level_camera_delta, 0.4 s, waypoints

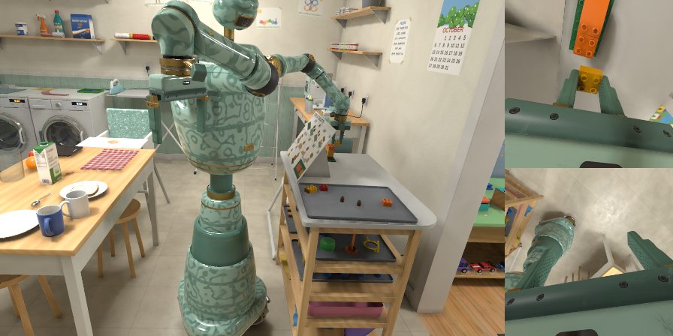R -147 187 657, 0 100 0, -62 0 -78, 110. L 487 487 1654, 0 100 2, 100 0 4, 30. Base. Camera 610, 2 37 93, 100 -5 0

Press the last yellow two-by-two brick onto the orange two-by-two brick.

R500500500 L490508538501502500490 B500500500
